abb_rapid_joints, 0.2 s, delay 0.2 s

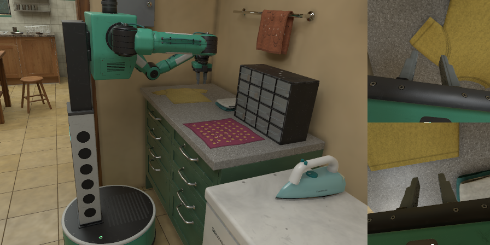R joints 88 1 -100 69 -88 80 -18, 628 95 1045, -1 -1 -100, 100 -7 -1, 34. L joints 45 12 -5 72 13 -107 -93, 742 327 1020, 17 -1 -99, -98 6 -17, 39. Torso joints 781. Base. Camera -186 -1489 1485, 38 85 -38, 92 -39 5
T_ROB_R: MoveAbsJ [87.6,0.7,-100.0,68.6,-88.3,80.3,-18.3], vmax, fine, tool0;
T_ROB_R: g_MoveTo 34.0;
T_ROB_L: MoveAbsJ [45.3,11.6,-4.7,72.1,13.5,-107.0,-92.6], vmax, fine, tool0;
T_ROB_L: g_MoveTo 38.9;
Set_torso [780.9];
Set_base [0.0,0.0,0.0];

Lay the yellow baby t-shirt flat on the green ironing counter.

T_ROB_R: MoveAbsJ [82.6,-4.6,-101.4,53.7,-89.6,77.4,-27.3], vmax, fine, tool0;
T_ROB_L: MoveAbsJ [50.0,10.4,-6.7,58.7,12.7,-104.2,-93.4], vmax, fine, tool0;
Set_base [0.0,0.1,0.0];
